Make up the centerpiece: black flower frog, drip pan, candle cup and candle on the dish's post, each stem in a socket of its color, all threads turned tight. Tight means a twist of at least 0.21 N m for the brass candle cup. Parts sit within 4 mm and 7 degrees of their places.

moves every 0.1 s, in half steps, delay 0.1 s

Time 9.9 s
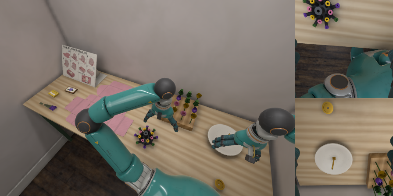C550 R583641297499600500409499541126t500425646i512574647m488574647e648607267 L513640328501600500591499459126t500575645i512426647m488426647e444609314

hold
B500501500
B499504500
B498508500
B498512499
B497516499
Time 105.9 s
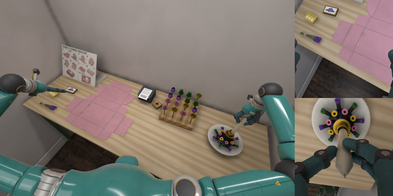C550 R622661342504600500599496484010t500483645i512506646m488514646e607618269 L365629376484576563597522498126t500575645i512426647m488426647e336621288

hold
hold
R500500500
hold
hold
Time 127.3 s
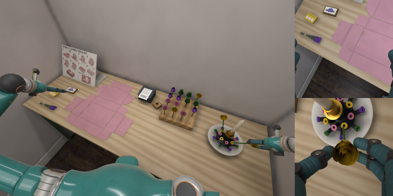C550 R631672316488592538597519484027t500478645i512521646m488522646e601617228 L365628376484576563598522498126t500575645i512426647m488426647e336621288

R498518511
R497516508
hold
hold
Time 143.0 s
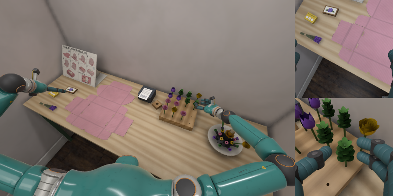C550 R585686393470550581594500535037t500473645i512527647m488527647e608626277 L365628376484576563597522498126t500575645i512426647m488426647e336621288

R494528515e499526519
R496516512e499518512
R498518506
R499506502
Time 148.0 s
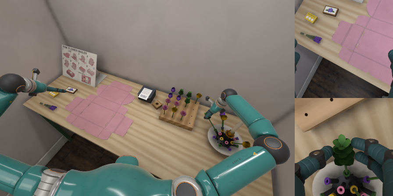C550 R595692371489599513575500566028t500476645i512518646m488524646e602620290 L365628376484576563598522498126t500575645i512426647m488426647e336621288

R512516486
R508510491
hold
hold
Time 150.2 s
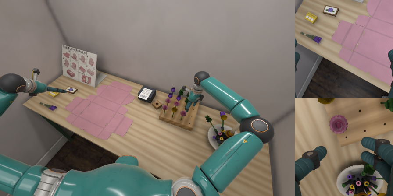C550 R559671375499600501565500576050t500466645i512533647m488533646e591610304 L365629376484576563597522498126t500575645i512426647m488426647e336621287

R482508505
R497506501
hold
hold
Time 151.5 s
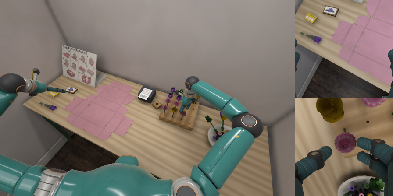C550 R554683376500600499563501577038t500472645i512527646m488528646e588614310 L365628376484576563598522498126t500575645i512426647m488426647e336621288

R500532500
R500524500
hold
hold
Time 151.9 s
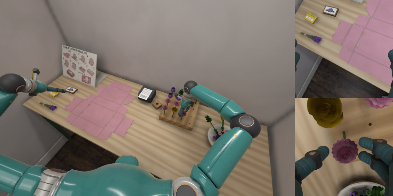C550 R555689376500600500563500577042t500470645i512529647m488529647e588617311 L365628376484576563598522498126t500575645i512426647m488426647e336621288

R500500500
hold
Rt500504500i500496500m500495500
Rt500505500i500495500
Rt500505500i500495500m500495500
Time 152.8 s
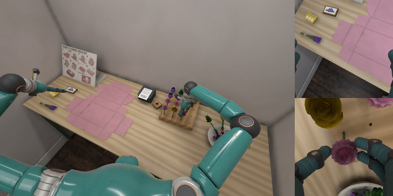C550 R555690376500600500563500577035t500472646i512522647m488526647e588617311 L365628376484576563598522498126t500575645i512426647m488426647e336621288

Rt500505499i500499499m500496499
R500498500
R500486500t500505499i500498499
R500466500e497480493
R500434500e496472492
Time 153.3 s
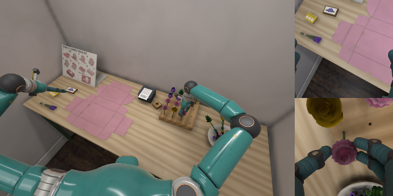C550 R555688376500600500563500577032t500474646i512522646m488525647e588617311 L365628376484576563598522498126t500575645i512426647m488426647e336621288

R504412498500502500500e496466488
R521422488496512495500
R540440477495524489500
R562466463494536481500
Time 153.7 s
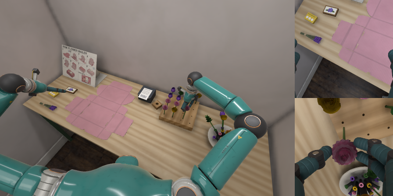C550 R558672375503600499568499573032t500475645i512522646m488525647e588610308 L365628376484576563598522498126t500575645i512426647m488426647e336621288

R578478454494544477500
R585486451495550475500
R585492451497552473500e517490465
R587498451498550472500
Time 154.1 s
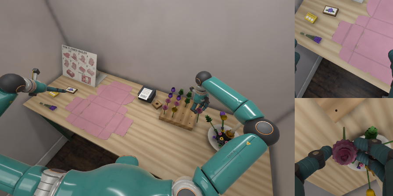C550 R575667365518598492587488547031t500475645i512522646m488525647e592608301 L365628376484576563598522498126t500575645i512426647m488426647e336621288

R586500453500546471500
R581510454502540472500
R572516459501534477500
R545516473500522486500
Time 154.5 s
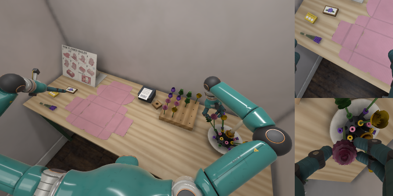C550 R593668355533593484594470517031t500475645i512522646m488525647e596608294 L365628376484576563598522498126t500575645i512426647m488426647e336621288

R521512488500510493500
R507506497
hold
hold
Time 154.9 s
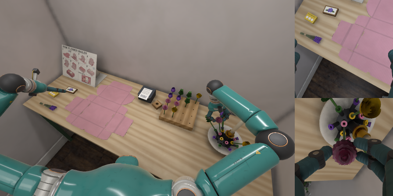C550 R598670352536591482593465510031t500475645i512522646m488525647e598609291 L365628376484576563598522498126t500575645i512426647m488426647e336621288

R501508503
R502518504499500497500
R507524505
R508526503
R507524500
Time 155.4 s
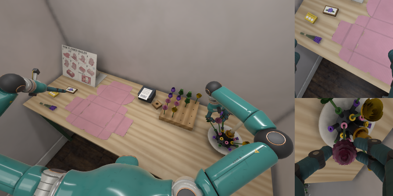C550 R598674353537591481593464510031t500475645i512522646m488525647e598610292 L365628376484576563598522498126t500575645i512426647m488426647e336621288

R507518497
R505510496
hold
R500500500
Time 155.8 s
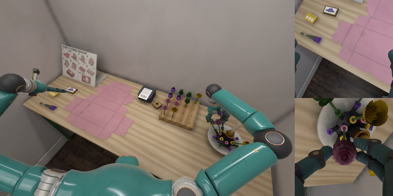C550 R600677352537591481593464510031t500475645i512522646m488524647e599611292 L365628376484576563598522498126t500575645i512426647m488426647e336621288

hold
R500502500
R504510498
R509520497e501502498
R511526495e500500500
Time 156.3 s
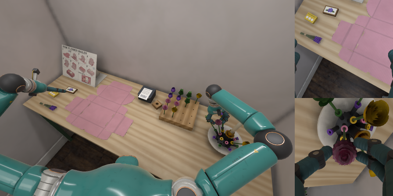C550 R600678352537591482593464510031t500475645i512522646m488524647e599612292 L365628376484576563598522498126t500575645i512426647m488426647e336621288

R509524497
R507514497
hold
hold
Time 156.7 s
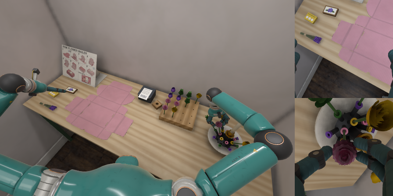C550 R602683352537591482593464510031t500475645i512522646m488524647e599612292 L365628376484576563598522498126t500575645i512426647m488426647e336621288

hold
hold
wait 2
R497498501t500501500m500498500
Rt500499500i500499500m500499500
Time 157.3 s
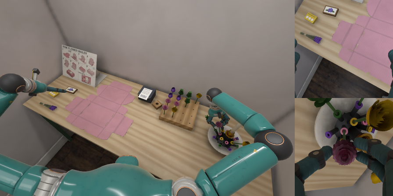C550 R602683351537591482593464510031t500475645i512522646m488524647e599612292 L365628376484576563598522498126t500575645i512426647m488426647e336621288

Rt500498500i500502500m500502500
R499498502t500497500i500503500m500503500
R495486504t500496500i500505500m500505500
R488470506t500493500i500510500m500508500
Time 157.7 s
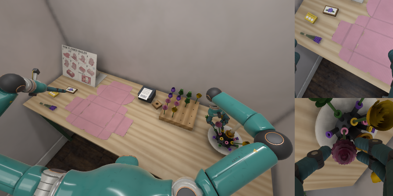C550 R602682352537591481593464510036t500472646i512524646m488526647e599612292 L365628376484576563598522498126t500575645i512426647m488426647e336621288

R474448513m500506500
R458434519502500504500
R431442533505498511500
R409460547507498515500
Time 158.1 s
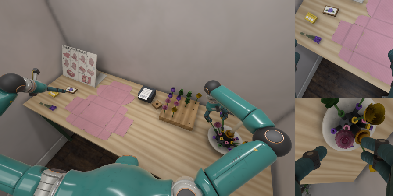C550 R592670356534593484594467510049t500466646i512533646m488533647e596608295 L365628376484576563598522498126t500575645i512426647m488426647e336621287

R397476555509498518500e464482545
R391486556510498521500
R392494554511498522500
R392498554510498524500
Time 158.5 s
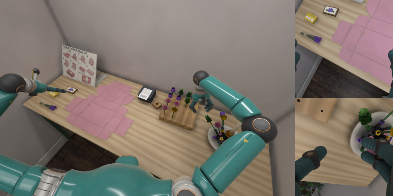C550 R572666367522597490597479510050t500466646i512533646m488533647e590606303 L365629376484576563597522498126t500575645i512426647m488426647e336621288

R392502554510498524500
R394508556511498522500e459502545
R405516549509498518500e460502540
R422522539507500515500
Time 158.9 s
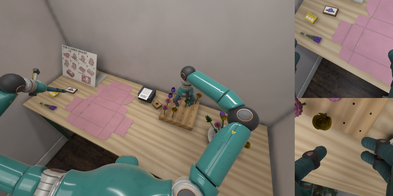C550 R548667379506600497599494510050t500466646i512533646m488533647e582606313 L365628376484576563597522498126t500575645i512426647m488426647e336621287

R454524524506500509500
R483516510
hold
R501502498
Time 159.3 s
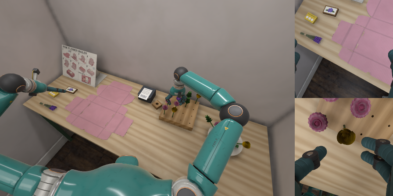C550 R540671383501600500599499510050t500466646i512533646m488533647e577608318 L365628376484576563597522498126t500575645i512426647m488426647e336621287

R500500500
hold
R500502500t500503500i500497500m500496500
R500510500t500507499i500495499m500495499
R502518501499500502500t500503500i500497500m500497500
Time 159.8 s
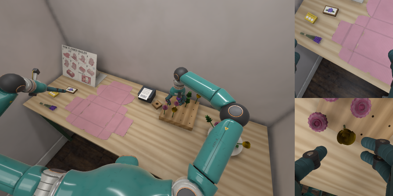C550 R540672383501600500599499510047t500467646i512532646m488531647e577608318 L365628376484576563598522498126t500575645i512426647m488426647e336621287

R502528501t500508498i500494499m500493499
R502534501t500499500i500500501m500500501
R503540499m500501500
R500542500t500496501
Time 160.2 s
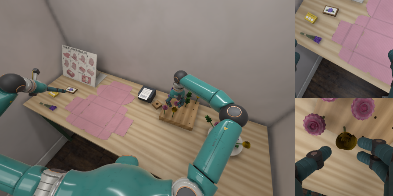C550 R540678383500600500599500510038t500472645i512528646m488527647e578611319 L365628376484576563598522498126t500575645i512426647m488426647e336621287

R500542500i500501500
R500538500
R500530500
R500524500
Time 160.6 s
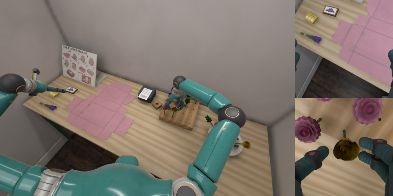C550 R540687383500600500599500510043t500470645i512529647m488529646e578615320 L365628376484576563598522498126t500575645i512426647m488426647e336621287

R500512500
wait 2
Rt500504500i500496500m500496500
Rt500505500i500495500m500495500
R500500500t500505500i500495500
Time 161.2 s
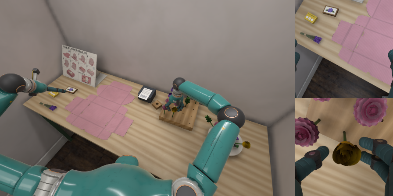C550 R540689383500600500599500510041t500470645i512529647m488529646e579616320 L365628376484576563598522498126t500575645i512426647m488426647e336621287

Rt500505500i500495500m500495500
Rt500505500i500495500m500496500
Rt500499500i500495500m500501500
Rt500501500i500499500m500499500
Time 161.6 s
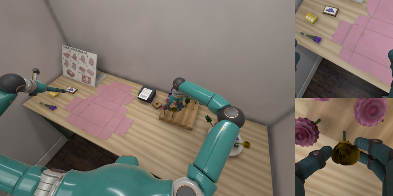C550 R540689383500600500599500510031t500476646i512523647m488524647e579616320 L365628376484576563598522498126t500575645i512426647m488426647e336621287

Rt500504499i500498499m500497499
R500498500i500499499
R500486500t500505499i500498499
R500468500t500504499
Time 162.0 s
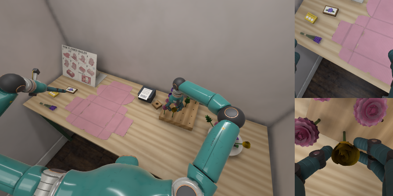C550 R540689383500600500599500510030t500476646i512522647m488524646e579616320 L365628376484576563598522498126t500575645i512426647m488426647e336621287

R500438500e495472494
R502416497e495458487
R513422485499498497500
R530440470502496494500
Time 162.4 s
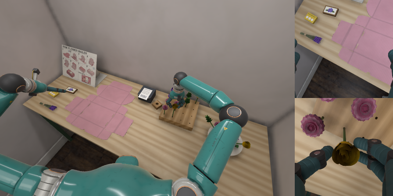C550 R540677383500600500599500510029t500477645i512522646m488524646e578610318 L365628376484576563597522498126t500575645i512426647m488426647e336621288

R552458449502494489500
R570472430505492486500
R579484421504492483500
R580488419504490481500
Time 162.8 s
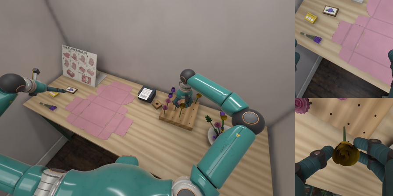C550 R551667373507600503599493514029t500477645i512522646m488524646e586606307 L365629376484576563598522498126t500575645i512426647m488426647e336621288

R579494421504490481500
R581496422504490481500
R581498422504490481500
R579500421502490480500
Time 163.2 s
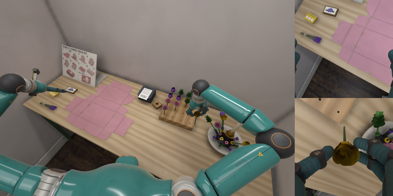C550 R568665356520598508595478521028t500477645i512522646m488524646e598607289 L365629376484576563598522498126t500575645i512426647m488426647e336621288

R581504422501490481500
R580508426501490484500
R575516433500492486500
R564520447501494488500
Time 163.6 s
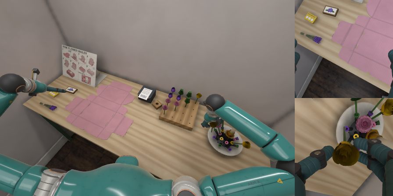C550 R586666339533594512590465528028t500477645i512522646m488524646e606612268 L365628376484576563598522498126t500575645i512426647m488426647e336621288

R540518470500498493500
R520514489501500496500
R507508500499500497500
hold
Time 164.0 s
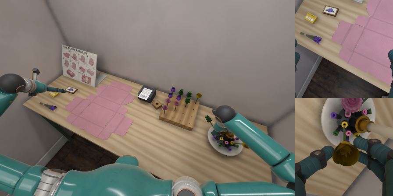C550 R596669332538591514587460530028t500477645i512522646m488524646e607616257 L365628376484576563598522498126t500575645i512426647m488426647e336621288

hold
hold
R501506503
R502514504
R505522506498500499500
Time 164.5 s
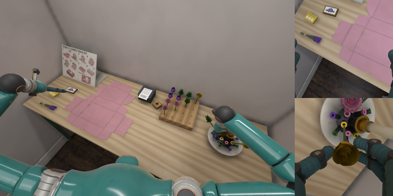C550 R596670332538591513586459530028t500477645i512522646m488524646e607616257 L365628376484576563598522498126t500575645i512426647m488426647e336621288

R507524507
R508522506
R508518503
R504510501501500498500
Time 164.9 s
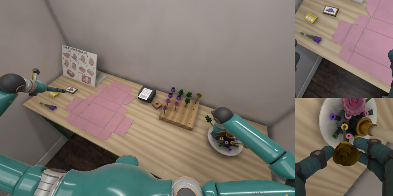C550 R598675333539591512586459530028t500477645i512522646m488524646e607616259 L365628376484576563598522498126t500575645i512426647m488426647e336621288

hold
hold
hold
R502506501
R506512502
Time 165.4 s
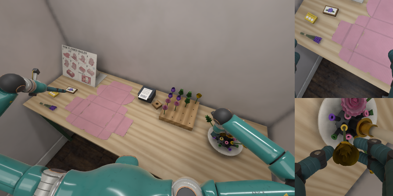C550 R598676333539591513586459530028t500477645i512522646m488524646e607616258 L365628376484576563598522498126t500575645i512426647m488426647e336621288

R508518503
R509520504
R508520503
R506516502
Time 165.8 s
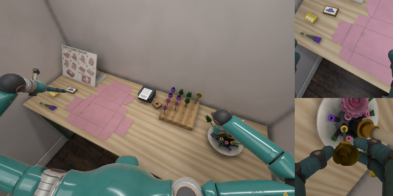C550 R600680334539591513586459530028t500477645i512522646m488523646e607617259 L365628376484576563598522498126t500575645i512426647m488426647e336621288

R503508502
hold
hold
hold
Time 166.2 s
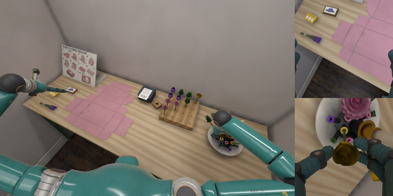C550 R600682334539591513586459530028t500477645i512522646m488523646e607617259 L365628376484576563598522498126t500575645i512426647m488426647e336621288

Rt500501500i500499500m500498500
R498498499t500499500i500499500m500500501
Rt500498500i500502500m500502500
R498496499t500497500i500503500m500503500
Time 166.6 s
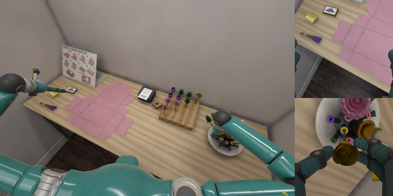C550 R600682334539591513586459530029t500477645i512522646m488524647e607617259 L365628376484576563598522498126t500575645i512426647m488426647e336621288

R494486498t500496500i500505500m500504500
R488472496t500492500i500509500m500508500
R478452497501502503500t500492500i500509500m500508500
R467440502m500505500
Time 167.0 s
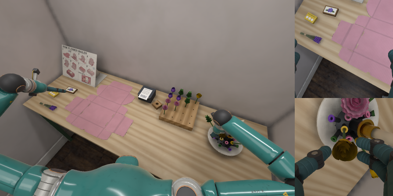C550 R599678334539591513586458530039t500472646i512527647m488528647e607616259 L365628376484576563598522498126t500575645i512426647m488426647e336621288

R453446526500506507500
R443462555500512510500e487470576
R435476577500516514500e477464596
R433484587500516517500e468462599
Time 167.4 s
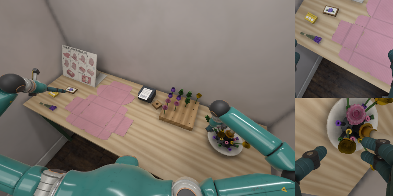C550 R590668339535593511589463525050t500466646i512533647m488533647e606613267 L365628376484576563597522498126t500575645i512426647m488426647e336621287

R433494590502518518500
R434494593502520518500
R435500591499520519500
R436502592499520519500
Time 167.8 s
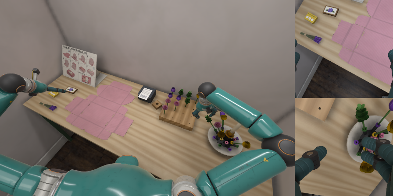C550 R575665358524597507596475512050t500466646i512533647m488533647e598606289 L365628376484576563597522498126t500575645i512426647m488426647e336620287

R436504592499522519500
R435506594499520519500
R435508594499520519500e432510584
R439512592499518516500e426512580
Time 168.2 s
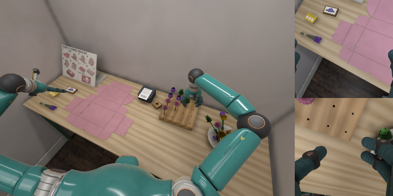C550 R560666378511599503599489497050t500466646i512533647m488533647e586607308 L365628376484576563597522498126t500575645i512426647m488426647e336620287

R446518582498516513500
R456524567499512509500
R474522541501508506500
R490514515501504503500
